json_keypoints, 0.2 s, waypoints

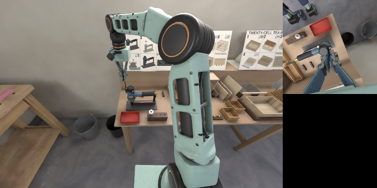R 520 252 1107, -1 -1 -100, 11 99 -1, 3. Base. Camera 2 136 1472, 72 1 -70, 2 -100 0
{"arm": {"points": [521.5, 252.8, 1226.9, 518.9, 240.5, 1107.1, 521.5, 263.0, 1106.8]}, "base": [0.0, 0.0, 0.000]}

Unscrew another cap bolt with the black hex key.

{"arm": {"points": [521.9, 251.3, 1224.9, 524.8, 240.4, 1105.0, 517.6, 259.1, 1104.8]}, "base": [0.0, 0.1, 0.000]}
